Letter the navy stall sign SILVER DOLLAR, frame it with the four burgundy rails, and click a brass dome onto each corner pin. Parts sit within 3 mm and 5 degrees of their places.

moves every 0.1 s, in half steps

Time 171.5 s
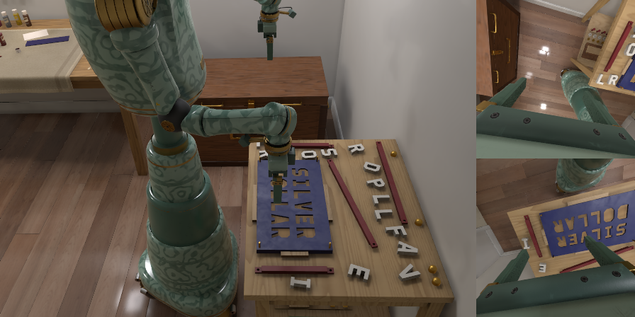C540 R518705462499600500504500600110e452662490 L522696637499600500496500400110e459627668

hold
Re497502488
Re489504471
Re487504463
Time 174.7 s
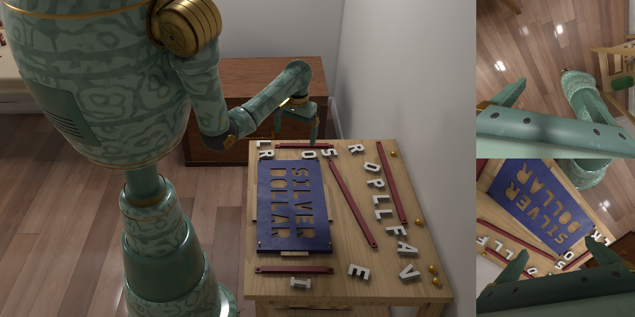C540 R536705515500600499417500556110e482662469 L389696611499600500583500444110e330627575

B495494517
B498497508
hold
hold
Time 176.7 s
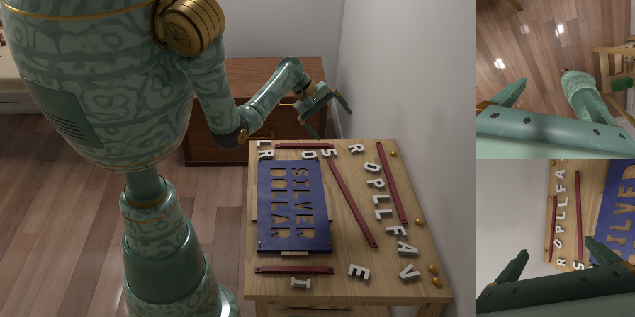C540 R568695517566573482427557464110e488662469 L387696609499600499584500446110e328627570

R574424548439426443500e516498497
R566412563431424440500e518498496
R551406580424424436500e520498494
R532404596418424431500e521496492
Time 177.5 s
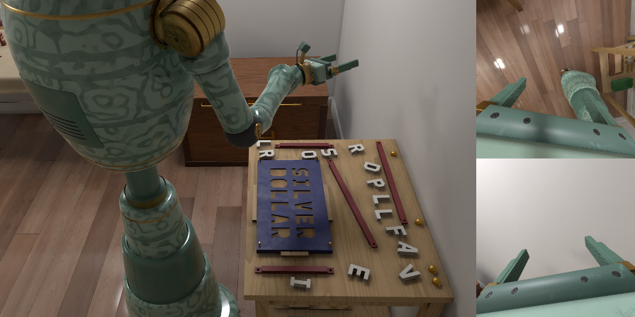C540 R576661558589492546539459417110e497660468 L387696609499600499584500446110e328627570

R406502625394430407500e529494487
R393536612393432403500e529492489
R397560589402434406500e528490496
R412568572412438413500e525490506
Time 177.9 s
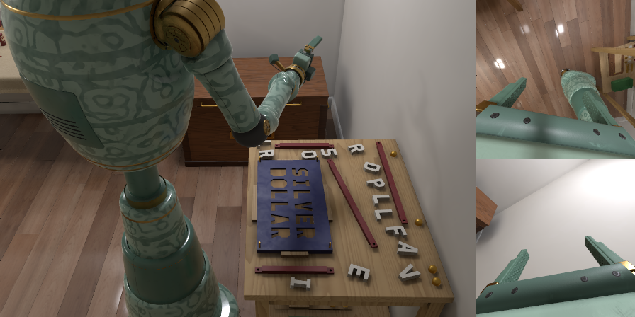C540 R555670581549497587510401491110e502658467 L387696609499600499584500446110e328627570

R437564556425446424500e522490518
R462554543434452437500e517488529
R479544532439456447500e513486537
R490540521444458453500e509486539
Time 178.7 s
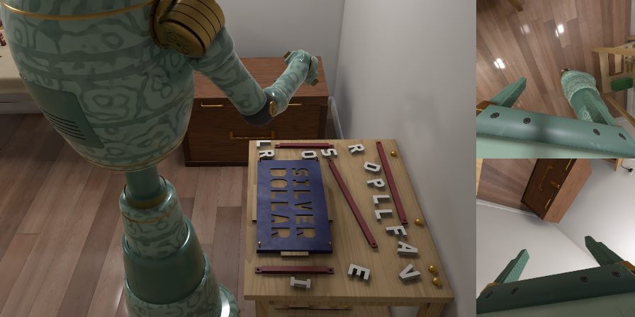C540 R548689589509555583431443545110e507653481 L387696609499600499584500446110e328627570

R507536465449462470500e505482538
R509530459450462474500e505482536
R512524453452464478500e505482534
R512520449454466480500e503482532
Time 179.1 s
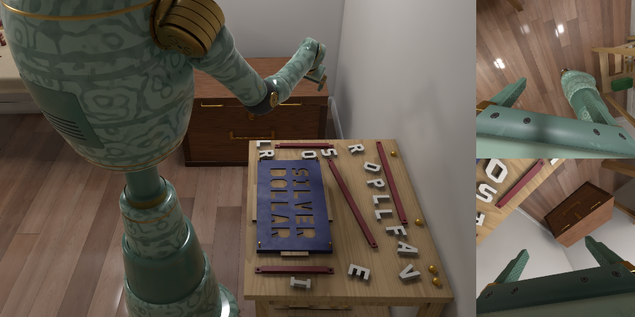C540 R550697579501583556409477536110e508649488 L387696609499600499584500446110e328627570

R511512447456466482500e503482530
R511506445459468486500e504484528
R511502447461470489500e504484526
R512498451463472491500e504482524
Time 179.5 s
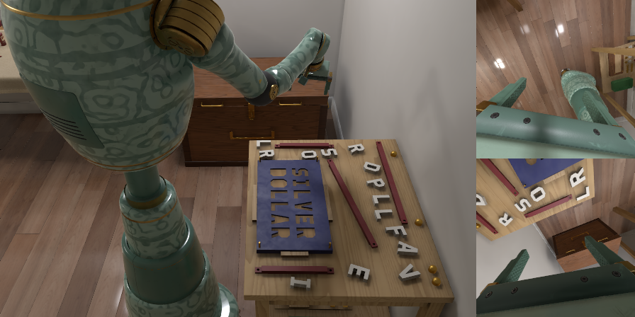C540 R552698568500596529402495517110e509646493 L387696609499600499584500446110e328627570

R512494453467474493500e502484522
R508492457471478494500e502486518
R509492463476480496500e501488516
R507492467480484498500e501490514
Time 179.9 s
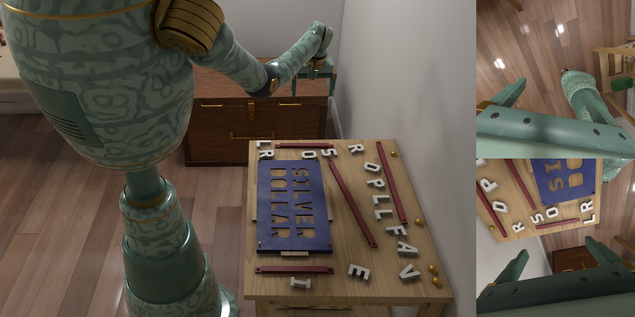C540 R554696559500600509400500501110e509643497 L387696609499600499584500446110e328627570

R506492473482486500500e501492512
R504492482486490499500e503492510
R503494486490492499500e501496506
R501496492
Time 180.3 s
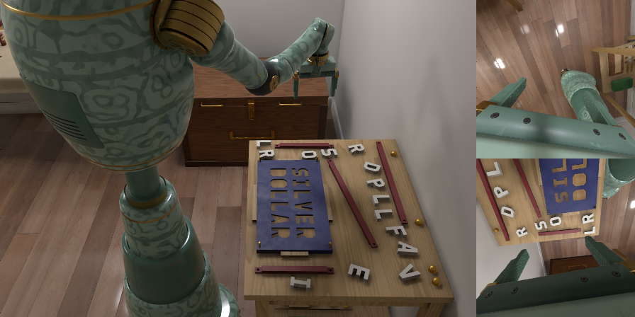C540 R555695555500600500400500493110e509642499 L387696609499600499584500446110e328627570

hold
hold
hold
R500502500 L500502500
R500508500e498508502 L500510500e498502504
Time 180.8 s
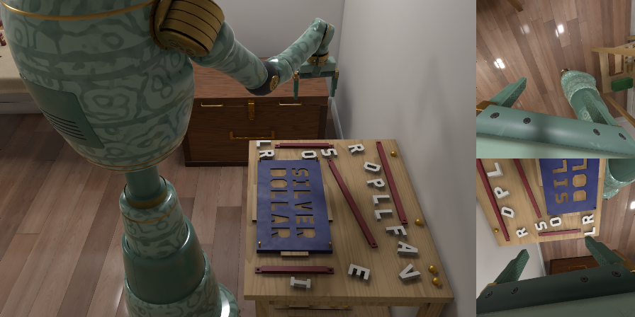C540 R555695555500600500400500493110e509642499 L387696609499600499584500446110e328627570

R500520498e496522504 L500520498e497510508
R500532498e494534505 L500530498e497520508
R500540500e496540504 L500540500e499528508
R500548500e498542504 L500548500e501534506
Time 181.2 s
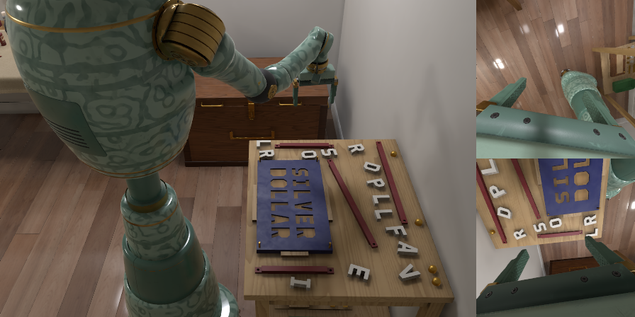C540 R555703555500600500400500493110e508648500 L387704609499600499584500446110e328631572

R500548500e498542502 L500548500e500536504
R500542500e498540502 L500542498e500534504
R500536500e498540502 L500536500e498532504
R500536498e498542502 L500536500e498532504
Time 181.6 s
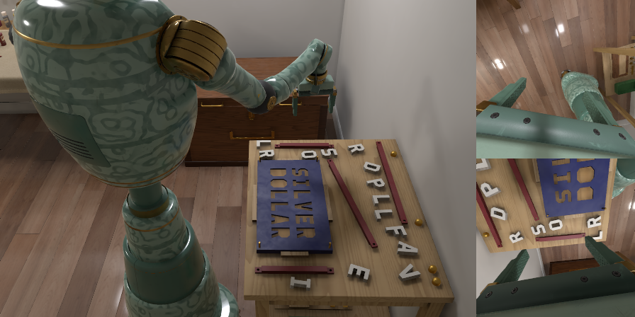C540 R555712555500600500400500493110e508657500 L387713609499600499584500446110e328639573

R500538498e496542504 L500536498e498534504
R500540500e498542504 L500540498e498536504
R500538500e498542504 L500540500e499536506
R500540500e498544504 L500540500e501536506
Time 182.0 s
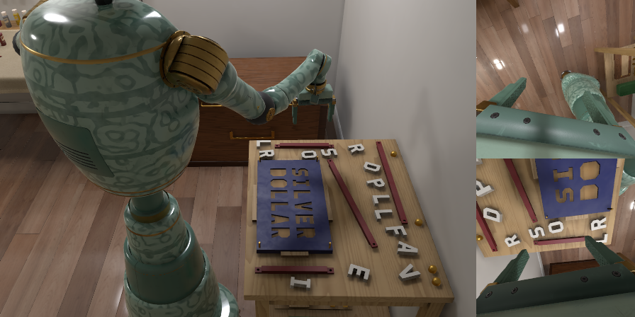C540 R555720555500600500400500493110e507666501 L387721609499600499584500446110e328646574

R500540500e496544504 L500538500e499536506
R500540498e496544504 L500540500e499536506
R500540498e496544504 L500540500e498536504
R500540498e498544504 L500540498e498536504
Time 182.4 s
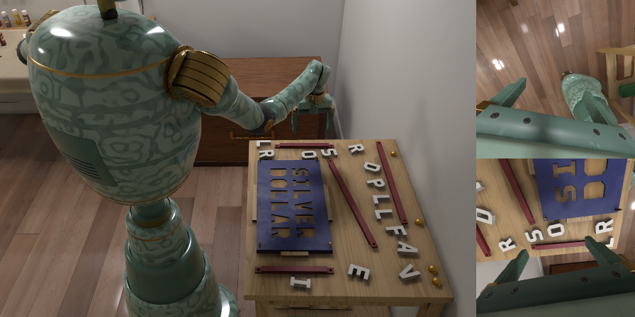C540 R555730555500600500400500493110e507676501 L387731609499600499584500446110e327654575

R500538500e496544504 L500538498e499534506
R500538500e496544504 L500538500e499534506
R500538500e497544506 L500538500e499534506
R498540500e495546506 L500540500e499536506
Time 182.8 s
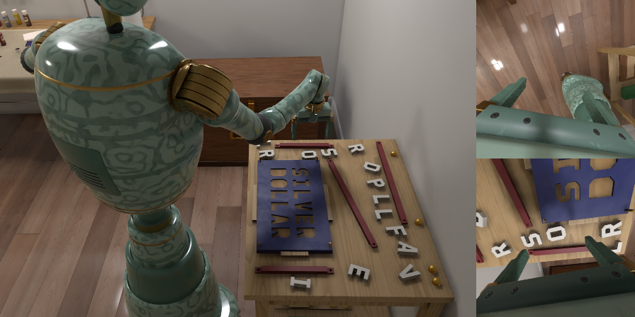C540 R555738555500600500400500493110e506686502 L387739609499600499584500446110e327661576

R498538500e493546507 L500538500e499534506
R500532498e493544509 L500532500e497530506
R502524498e491540511 L500524498e497524508
R500512500e491524511 L500512498e497512506
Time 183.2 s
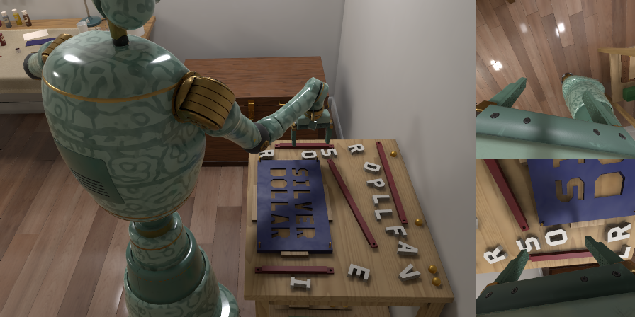C540 R555745555500600500400500493110e504695504 L387746609499600499584500446110e327668577

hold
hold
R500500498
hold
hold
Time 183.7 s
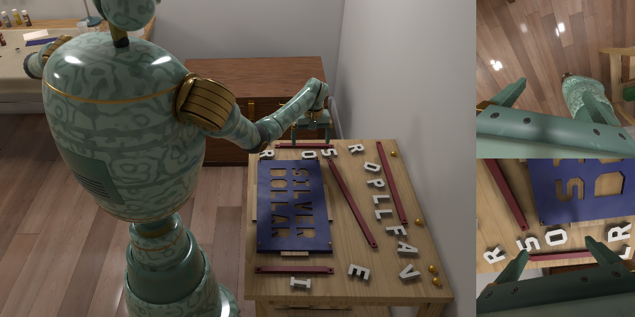C540 R555745555500600500400500493110e503696505 L387746609499600499584500446110e326668578

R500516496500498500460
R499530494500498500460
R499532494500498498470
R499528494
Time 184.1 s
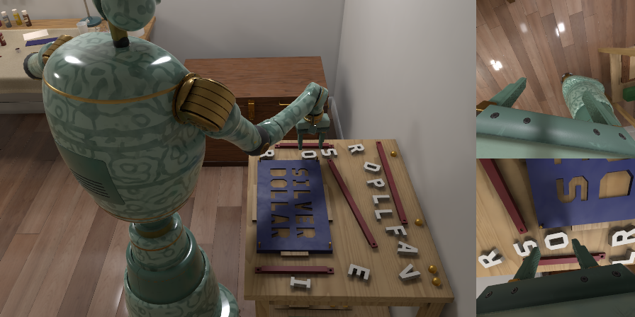C540 R555750554500600500400500492062e504697503 L387746609499600499584500446110e326668578

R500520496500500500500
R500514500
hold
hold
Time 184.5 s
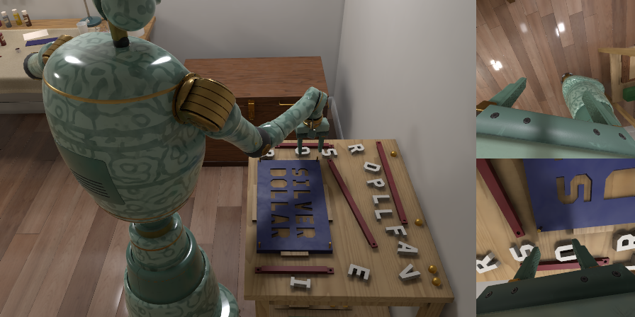C540 R555753554500600500400500492062e505697502 L387746609499600499584500446110e326668578

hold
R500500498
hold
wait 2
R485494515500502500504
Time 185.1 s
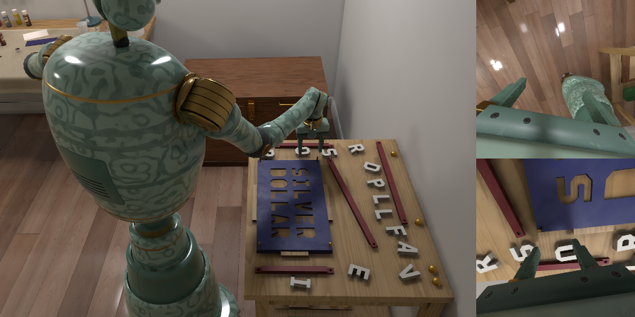C540 R555753554500600500400500492062e505698502 L387746609499600499584500446110e326668578

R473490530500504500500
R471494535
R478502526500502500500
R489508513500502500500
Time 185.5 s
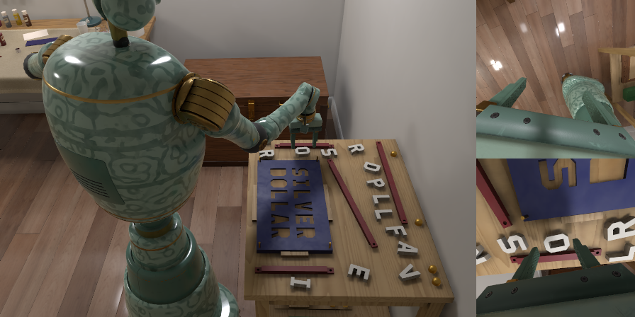C540 R550753561500600500400500494066e503696506 L387746609499600499584500446110e326668578

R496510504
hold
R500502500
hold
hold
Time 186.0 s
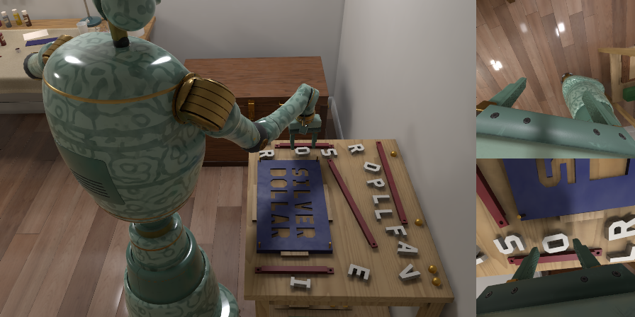C540 R549754561500600500400500495066e503696506 L387746609499600499584500446110e326668578

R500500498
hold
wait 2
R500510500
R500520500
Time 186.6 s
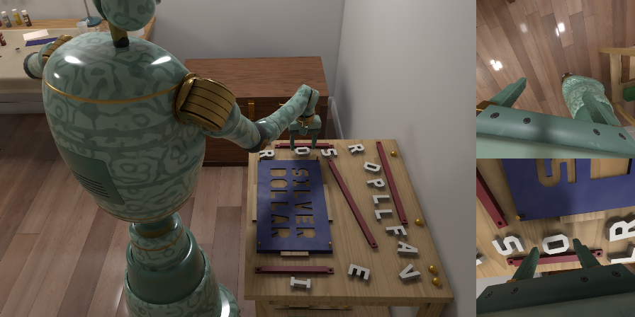C540 R549756561500600500400500495066e503696505 L387746609499600499584500446110e326668578

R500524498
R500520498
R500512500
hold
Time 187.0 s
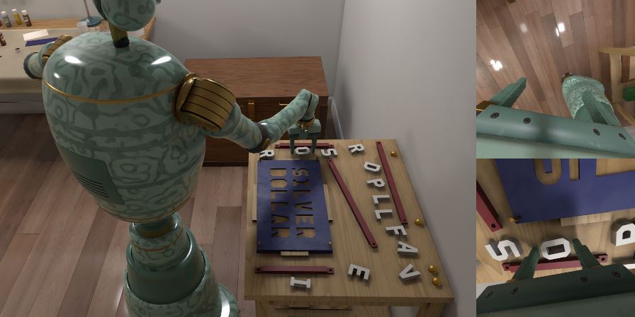C540 R549759561500600500400500495066e504696505 L387746609499600499584500446110e326668578

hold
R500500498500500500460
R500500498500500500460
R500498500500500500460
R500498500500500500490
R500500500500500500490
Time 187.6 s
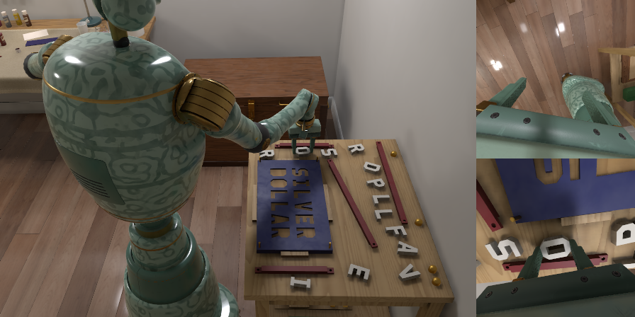C540 R549759561500600500400500495053e504695505 L387746609499600499584500446110e326668578

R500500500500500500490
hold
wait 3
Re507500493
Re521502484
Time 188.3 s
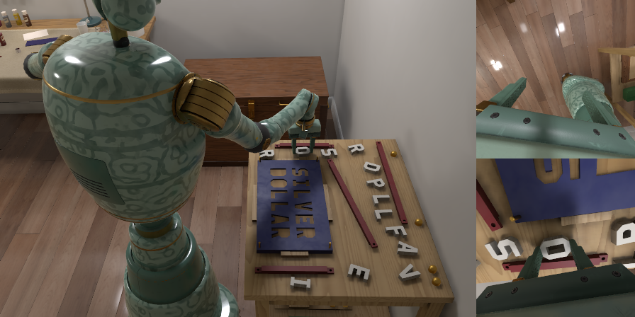C540 R550759561500600500400500495053e505695505 L387746609499600499584500446110e327668578

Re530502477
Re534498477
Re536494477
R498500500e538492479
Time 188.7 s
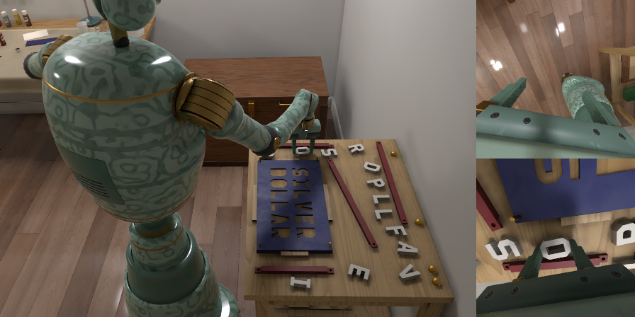C540 R550759561501600500400501495053e512695500 L387746609499600499584500446110e327668578

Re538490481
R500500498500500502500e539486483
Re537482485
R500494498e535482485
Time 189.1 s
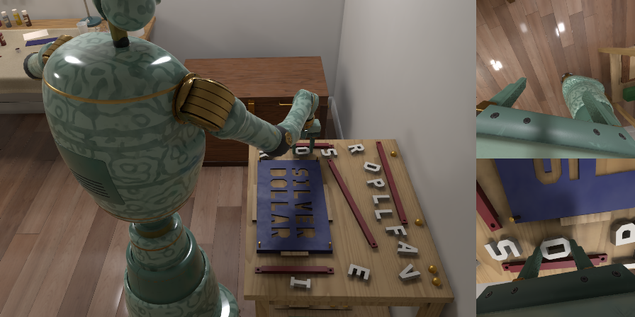C540 R549759561500600500400500495053e520692496 L387746609499600499584500446110e326668578

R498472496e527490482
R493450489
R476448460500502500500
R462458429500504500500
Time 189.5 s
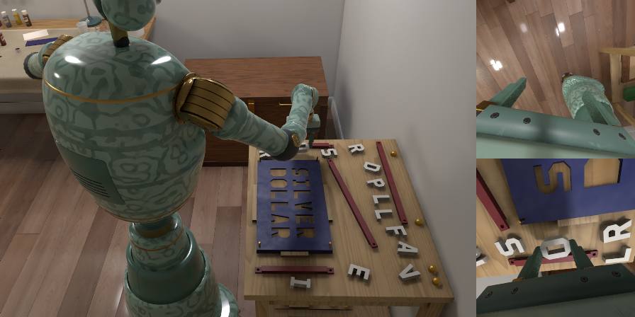C540 R547751558501600500400501495053e524693488 L387746609499600499584500446110e327668578

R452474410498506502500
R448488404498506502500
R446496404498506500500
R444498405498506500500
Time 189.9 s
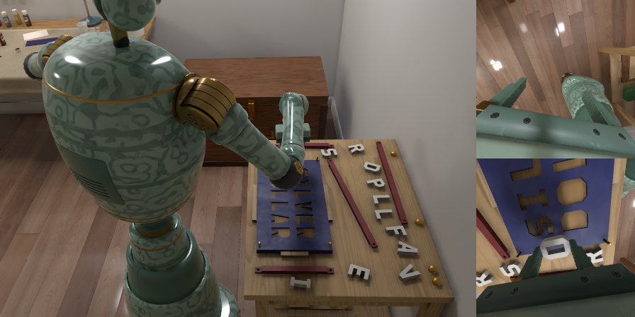C540 R536747538501600500400501500053e524699467 L387746609499600499584500446110e327668578

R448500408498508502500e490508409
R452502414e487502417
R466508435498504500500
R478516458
